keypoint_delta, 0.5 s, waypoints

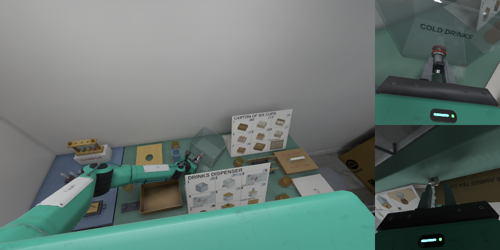R -67 869 69, 21 55 80, -97 1 25, 26. L 63 849 421, 57 57 59, 74 -3 -67, 20. Base. Camera 899, 0 76 65, 100 0 0

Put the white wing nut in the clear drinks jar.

R500508500501501499501501499 L501500500484501514513499487 B500500500
